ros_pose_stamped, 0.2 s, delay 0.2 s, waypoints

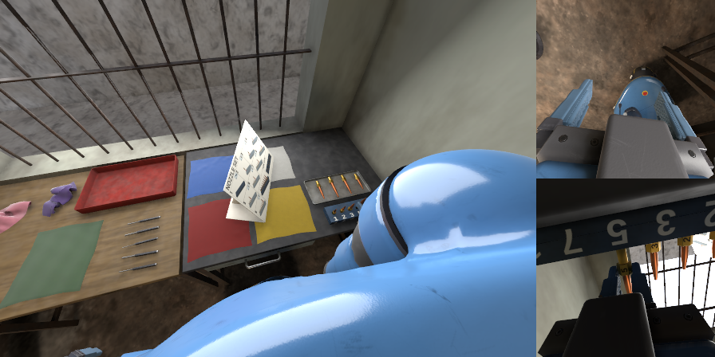R 268 -587 916, 99 -10 -14, 10 99 -1, 20. L 179 550 883, 0 0 -100, 71 -71 0, 94. Base. Head -25 54. Camera 96 -30 1661, 53 -24 -81, -41 -91 0
right_pose: {position: {x: 0.2679, y: -0.5872, z: 0.9164}, orientation: {x: 0.037, y: 0.753, z: -0.036, w: 0.656}}
right_gripper: {position: 0.0196}
left_pose: {position: {x: 0.1795, y: 0.5498, z: 0.8829}, orientation: {x: 0.924, y: 0.382, z: -0.002, w: 0.000}}
left_gripper: {position: 0.0940}
base: {forward: 0.0000, left: 0.0000, turn_left: 0.000}
head: {pan: -0.428, tilt: 0.947}

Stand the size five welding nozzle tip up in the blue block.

right_pose: {position: {x: 0.2671, y: -0.5867, z: 0.9113}, orientation: {x: 0.037, y: 0.753, z: -0.036, w: 0.656}}
right_gripper: {position: 0.0002}
left_pose: {position: {x: 0.1793, y: 0.5496, z: 0.8830}, orientation: {x: 0.924, y: 0.382, z: -0.002, w: 0.000}}
base: {forward: -0.0001, left: 0.0005, turn_left: 0.000}
